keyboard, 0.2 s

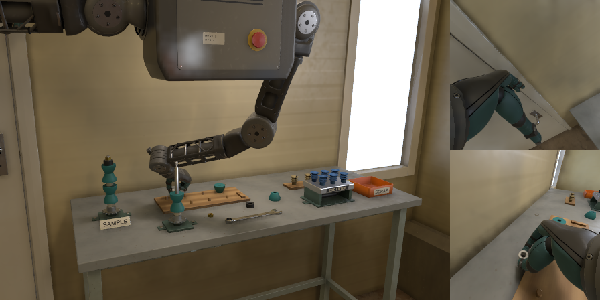R -187 484 1371, -28 87 42, 82 -1 57, 7, tips 15 31 124, 15 63 125, 7 44 70, -10 40 62. L -612 -89 1172, 0 100 0, 41 0 -91, 96, tips 15 12 123, 21 -106 124, 4 -106 125, -13 -107 122. Base. Camera 509, 0 23 97, 100 -1 0

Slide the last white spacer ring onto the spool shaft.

R> d5 r34 s15 q5 x7 middle 0 0 -2 ring 0 0 -2
